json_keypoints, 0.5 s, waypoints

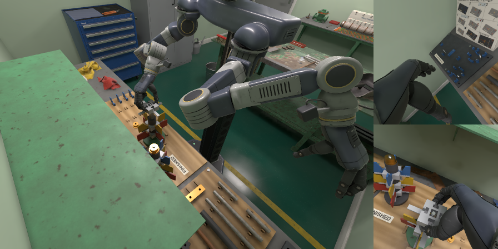R 403 36 261, -7 33 -94, 98 22 1, 50, tips 15 12 124, 23 77 125, 6 77 125, -10 43 56, -22 42 51. L 179 620 423, 0 0 -100, 2 -100 0, 96, tips 15 12 123, 21 -106 124, 4 -106 125, -13 -107 122, -28 -104 102. Base. Camera 584 617 791, -38 -56 -74, -86 50 7
{"right": {"points": [410.9, -4.0, 374.1, 368.6, 28.1, 260.9, 437.1, 43.2, 261.3], "thumb": [14.9, 12.1, 124.4], "index": [23.1, 77.2, 125.4], "middle": [6.2, 77.2, 125.3], "ring": [-10.1, 42.9, 55.7], "little": [-22.0, 41.9, 50.9]}, "left": {"points": [179.4, 620.3, 542.9, 180.2, 562.1, 423.0, 177.8, 678.1, 422.8], "thumb": [15.1, 12.0, 123.1], "index": [21.1, -105.7, 124.2], "middle": [4.0, -106.2, 125.3], "ring": [-12.5, -106.9, 121.5], "little": [-28.1, -104.4, 102.2]}, "base": [0.0, 0.0, 0.000]}

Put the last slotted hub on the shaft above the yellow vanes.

{"right": {"points": [410.5, -4.5, 331.5, 375.3, 29.2, 218.3, 429.6, 41.2, 218.7], "thumb": [17.3, 34.2, 121.3], "index": [22.7, 67.6, 123.4], "middle": [5.6, 65.6, 122.2], "ring": [-10.6, 42.4, 55.8], "little": [-21.6, 41.9, 50.8]}, "left": {"points": [179.4, 620.4, 542.8, 180.1, 562.3, 422.8, 177.8, 678.3, 422.7]}, "base": [0.1, 0.0, 0.000]}
